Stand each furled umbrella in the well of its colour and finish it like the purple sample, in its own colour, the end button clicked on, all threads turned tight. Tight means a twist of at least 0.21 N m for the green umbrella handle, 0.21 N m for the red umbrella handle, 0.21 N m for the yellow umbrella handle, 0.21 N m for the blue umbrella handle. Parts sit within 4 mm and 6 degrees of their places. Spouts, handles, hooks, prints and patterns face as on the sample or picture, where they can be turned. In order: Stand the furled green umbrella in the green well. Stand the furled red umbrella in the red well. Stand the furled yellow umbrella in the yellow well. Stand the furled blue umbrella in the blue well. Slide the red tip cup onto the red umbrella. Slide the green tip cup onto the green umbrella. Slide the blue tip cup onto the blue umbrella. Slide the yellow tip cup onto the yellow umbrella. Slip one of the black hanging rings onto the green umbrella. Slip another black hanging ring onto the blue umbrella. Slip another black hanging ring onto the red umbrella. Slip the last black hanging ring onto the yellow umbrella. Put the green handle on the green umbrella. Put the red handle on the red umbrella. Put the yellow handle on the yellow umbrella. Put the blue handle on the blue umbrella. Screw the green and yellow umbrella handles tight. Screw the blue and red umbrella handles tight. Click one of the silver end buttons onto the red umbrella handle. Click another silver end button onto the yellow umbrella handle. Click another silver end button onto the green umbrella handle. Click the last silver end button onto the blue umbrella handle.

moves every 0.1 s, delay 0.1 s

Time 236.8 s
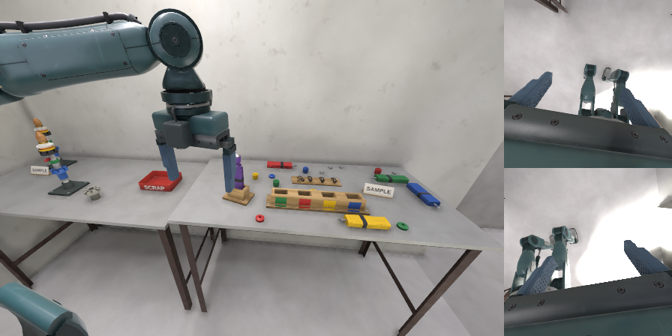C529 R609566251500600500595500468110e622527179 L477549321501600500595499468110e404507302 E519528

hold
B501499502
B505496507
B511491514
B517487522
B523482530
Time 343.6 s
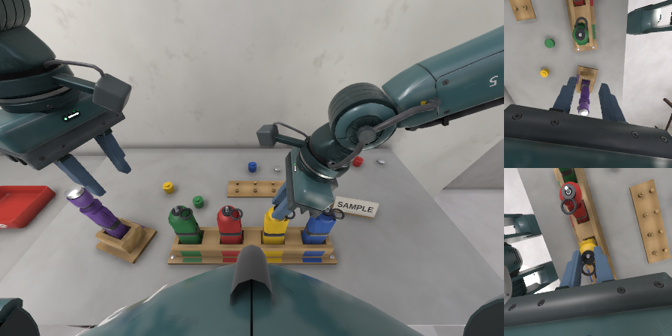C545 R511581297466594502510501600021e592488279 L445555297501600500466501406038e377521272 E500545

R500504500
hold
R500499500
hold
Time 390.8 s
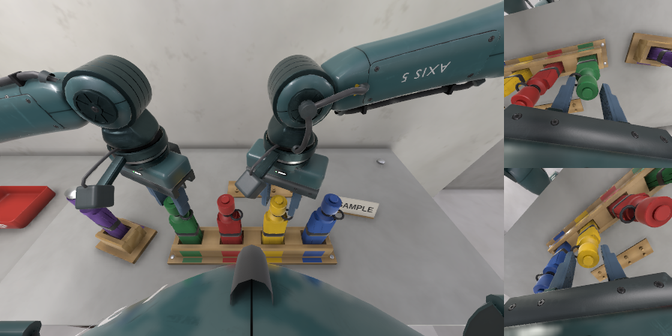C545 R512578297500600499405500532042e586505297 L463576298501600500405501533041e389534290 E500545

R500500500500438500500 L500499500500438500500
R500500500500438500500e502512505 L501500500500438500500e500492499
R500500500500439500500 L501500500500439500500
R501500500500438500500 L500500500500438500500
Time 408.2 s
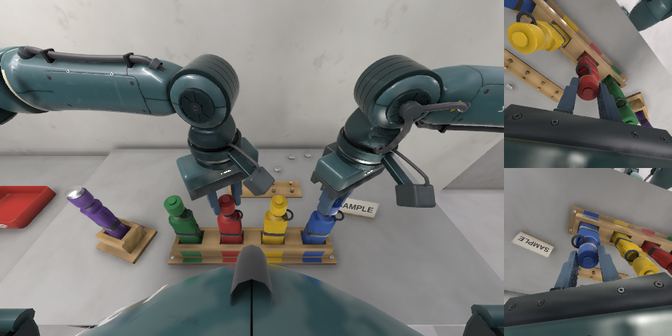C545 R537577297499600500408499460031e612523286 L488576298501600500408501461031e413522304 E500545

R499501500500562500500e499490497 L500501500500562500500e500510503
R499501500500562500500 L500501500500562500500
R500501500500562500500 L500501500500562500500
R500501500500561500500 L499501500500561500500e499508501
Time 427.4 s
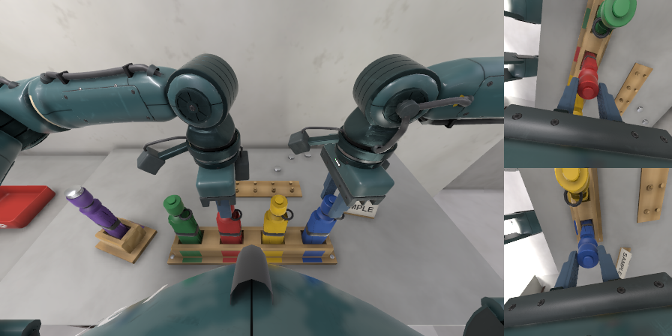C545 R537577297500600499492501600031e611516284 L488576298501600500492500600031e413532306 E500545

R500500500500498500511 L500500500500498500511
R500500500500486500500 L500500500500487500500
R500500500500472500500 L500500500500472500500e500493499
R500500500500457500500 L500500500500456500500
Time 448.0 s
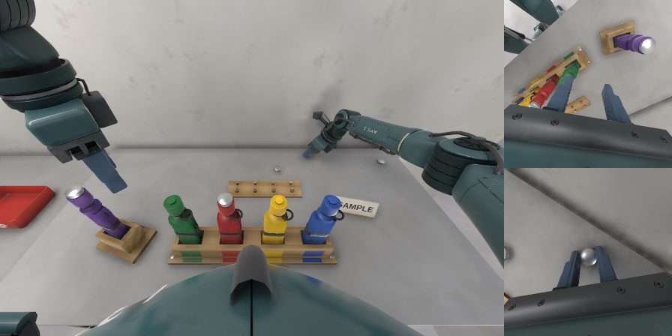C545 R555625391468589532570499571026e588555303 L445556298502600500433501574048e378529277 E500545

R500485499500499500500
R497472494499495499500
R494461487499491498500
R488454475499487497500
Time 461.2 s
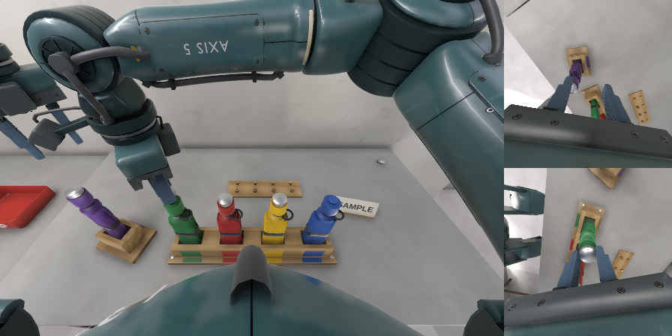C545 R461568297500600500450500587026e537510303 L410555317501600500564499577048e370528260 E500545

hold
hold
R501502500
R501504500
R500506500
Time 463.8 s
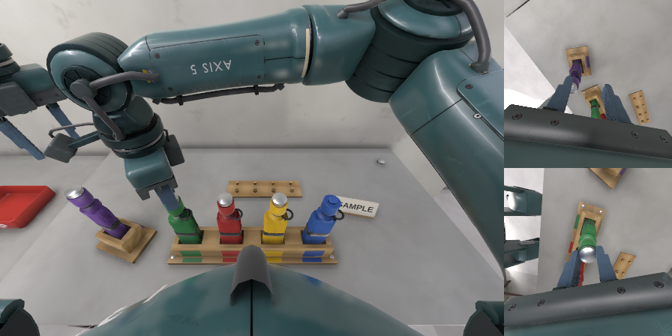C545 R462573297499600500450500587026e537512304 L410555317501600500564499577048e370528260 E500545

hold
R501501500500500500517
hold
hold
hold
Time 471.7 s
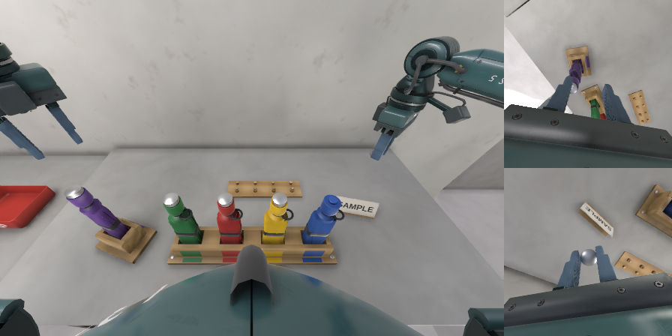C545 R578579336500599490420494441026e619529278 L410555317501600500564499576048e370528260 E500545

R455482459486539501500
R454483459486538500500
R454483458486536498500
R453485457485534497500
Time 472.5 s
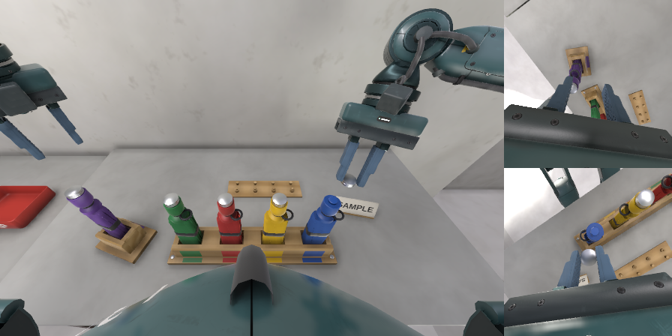C545 R542566302480591464408495539026e616522280 L410555317501600500564499576048e370528259 E500545

R488504490496506500500
R495504496
R499503499499501500500
hold
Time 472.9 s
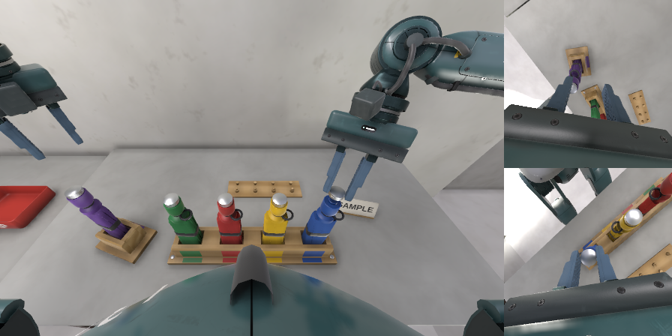C545 R536567296477589460413500549026e615520282 L410555317501600500564499576048e370528259 E500545

hold
hold
R500501500
R499503500
R499505500
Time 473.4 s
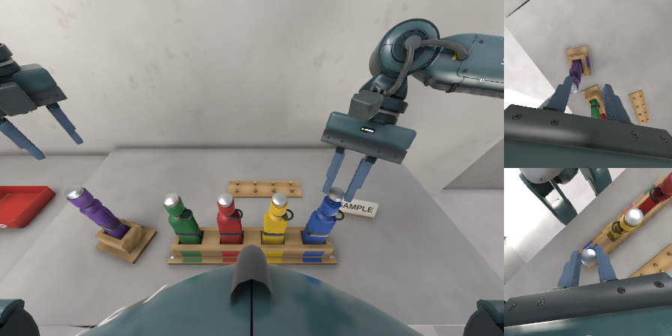C545 R536567296477589460413500550026e614520282 L410555317501600500564499576048e370528259 E500545

R500506500
R500506500
R500506500
R500505500
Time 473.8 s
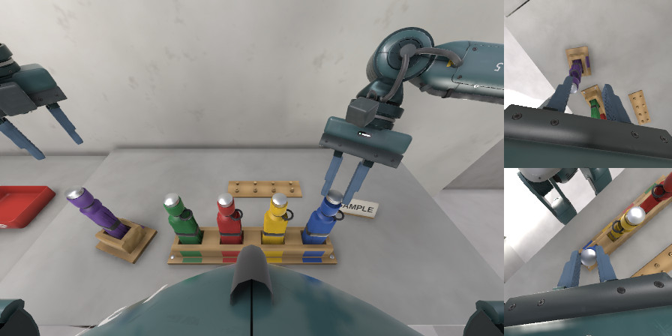C545 R536570296477589460413500550026e614521282 L410555317501600500564499576048e370528259 E500545

R500504500
R500503500
R500503500
R500500500
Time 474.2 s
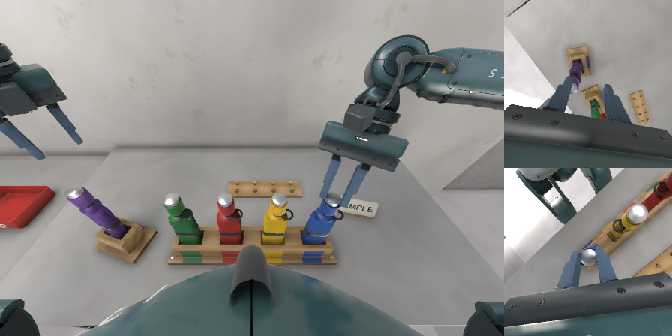C545 R536571296477589460413500550026e615522282 L410555317501600500564499576048e370528260 E500545

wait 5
R500501500
R500504500
R500507500
R500509501
R500512500
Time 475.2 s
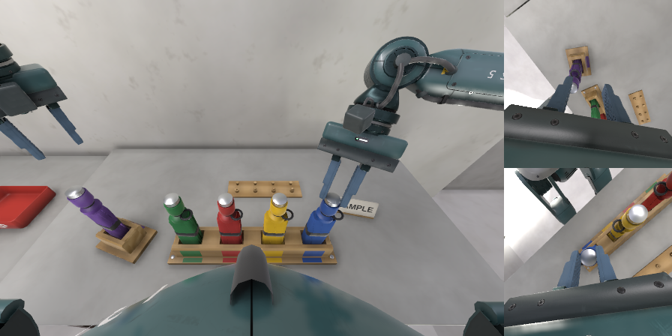C545 R536572296477589460413500550026e615522282 L410555317501600501564499576048e370528260 E500545

R500513500
R500514500
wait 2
R500510500
R500507500
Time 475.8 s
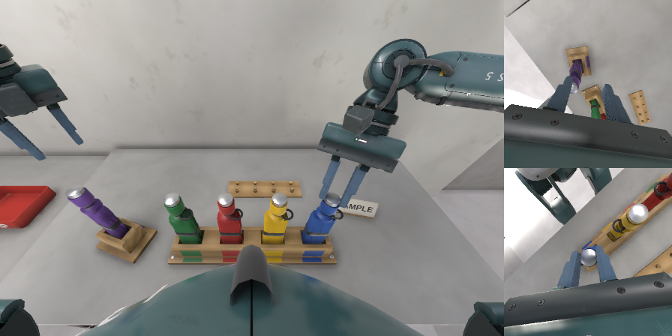C545 R536572297477589460413500550026e615523283 L410555317501600501564499576048e370528260 E500545

R500503500
R500500500
hold
hold
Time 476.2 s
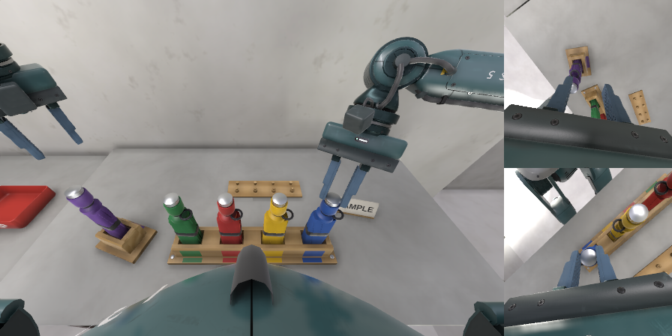C545 R536572296477589460413500550026e615522282 L410555317501600500564499576048e370528259 E500545

hold
hold
R500500500500500500518
hold
hold
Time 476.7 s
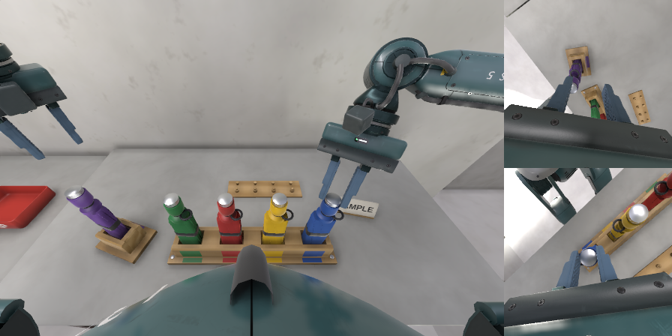C545 R536572296477589460413500550036e615523282 L410555317501600500564499576048e370528260 E500545

hold
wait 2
R500499500
R500493500501500500500
R502486501
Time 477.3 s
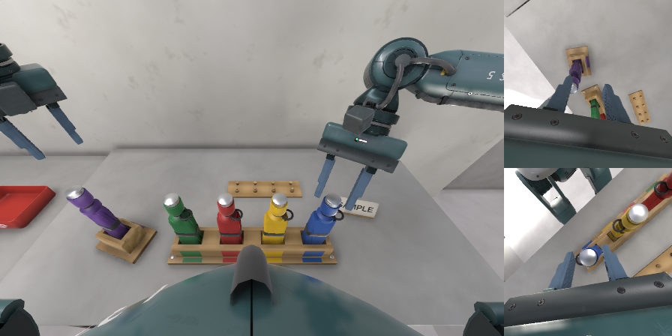C545 R536572296477589460413500550044e615522282 L410555317501600500564499576048e370528260 E500545

R510480500503500498500
R521478500505500497517
R539478499509500495500
R556481499512500493500
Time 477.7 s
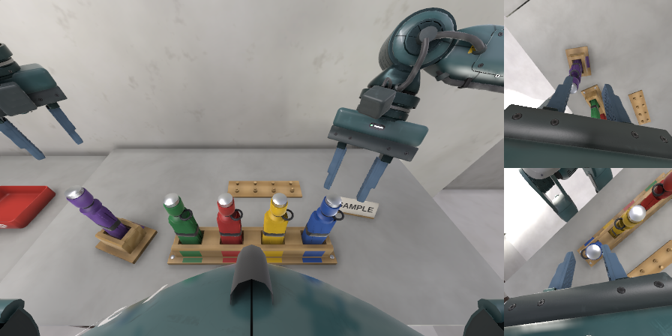C545 R540564296479591464413500550044e617520279 L410555317501600500564499576048e370528259 E500545

R566486499515500491500
R568491500516500490500
R567494500515500490500
R564496500513500491500
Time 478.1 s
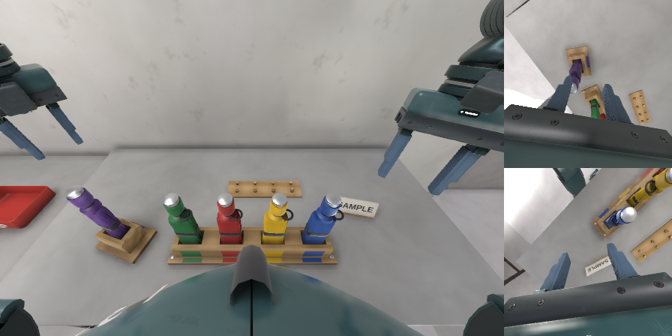C545 R564558296489598483413499550061e628524261 L410555317501600500564499576048e370528259 E500545

R555498499511500493500
R541499499507499495500
R525499499504499497500
R511500500
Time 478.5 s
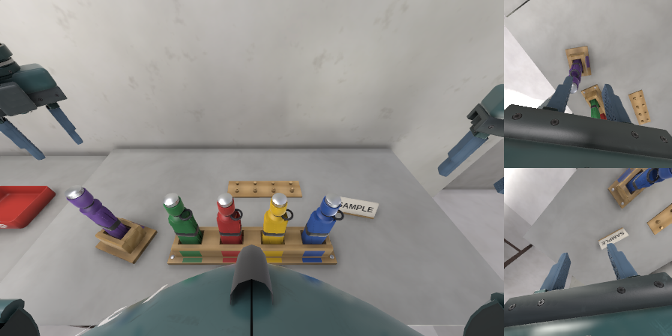C545 R587556296499600499413499550061e633532245 L410555317501600500564499576048e369528260 E500545

hold
hold
R500500500
hold
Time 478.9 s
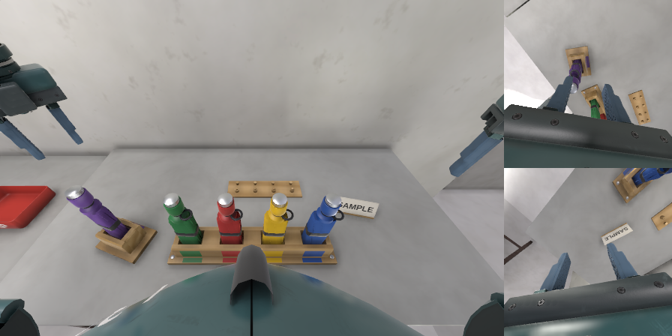C545 R590556296500600500413500549061e633533244 L410555317501600500564499577048e370528259 E500545

hold
hold
hold
hold
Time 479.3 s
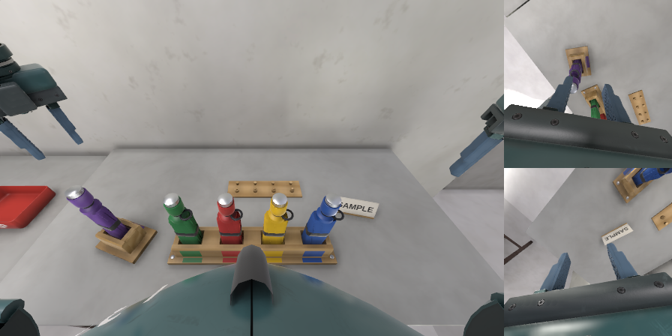C545 R590556296500600500413500549061e633533244 L410555317501600500564499576048e370528259 E500545

hold
hold
hold
hold
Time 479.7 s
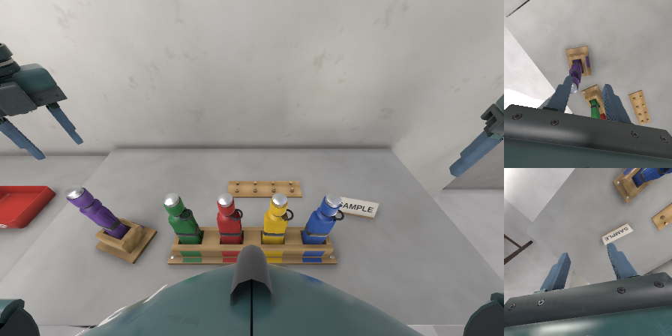C545 R590556296500600500413500549061e633533244 L410555317501600500564499576048e370528259 E500545

done
